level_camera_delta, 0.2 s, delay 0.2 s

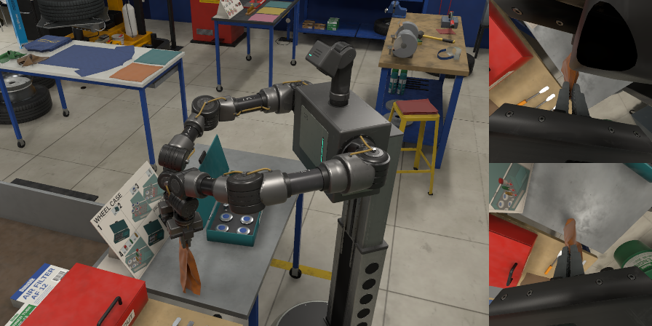R -247 1089 1249, 7 99 -15, 91 -1 40, 4. L -217 1087 1179, -6 99 16, 92 -1 40, 7. Base. Camera 2168, -1 54 84, 100 2 0

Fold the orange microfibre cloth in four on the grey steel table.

R541512519499500500497 L542512518500501500499 B500500500
